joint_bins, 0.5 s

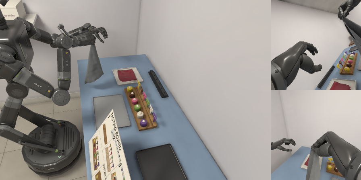R joints 45 13 -28 128 25 -79 60, 465 12 1248, 35 70 -62, 88 -1 48, 0, tips 16 45 124, 25 48 125, 6 48 126, -10 43 56, -22 42 51. L joints 34 38 -7 79 120 -58 -69, 573 253 1137, 47 -70 -54, -30 44 -84, 46, tips 15 -16 124, 24 -77 125, 6 -78 125, -10 -40 66, -21 -39 60. Torso joints 388. Base. Camera 428 -1091 1770, 24 72 -66, 96 -26 7

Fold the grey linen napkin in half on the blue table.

128 128 128 128 128 128 128 2 128 128 128 128 128 128 128 128 128 128 128 128 128 128 128 128 128 128 128 128 128 128 122 128 128 128 128 128 128 128 128 128 128 128 128 128 128 128 128 128 128 128
